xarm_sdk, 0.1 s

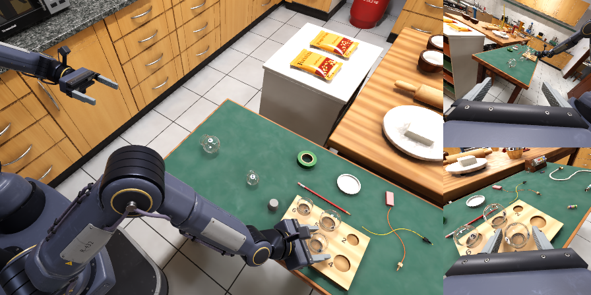R 559 -593 41, 69 -51 -52, -59 -81 0, 64. L 468 188 162, 34 -91 -23, -87 -39 29, 110. Base. Camera 237 -561 774, 42 41 -81, 67 -74 -2
right.set_servo_cartesian([559.1, -593.2, 40.8, 179.8, -58.8, -36.0])
right.set_gripper_position(493)
left.set_servo_cartesian([467.7, 188.4, 162.0, 128.3, -68.7, -16.0])
left.set_gripper_position(850)
base.move(0.0, 0.0, 0.0)

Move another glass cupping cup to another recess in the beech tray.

right.set_servo_cartesian([555.4, -590.9, 49.7, 180.0, -58.8, -36.2])
left.set_servo_cartesian([467.8, 188.5, 162.0, 128.3, -68.7, -15.9])
base.move(-0.1, -0.3, 0.0)
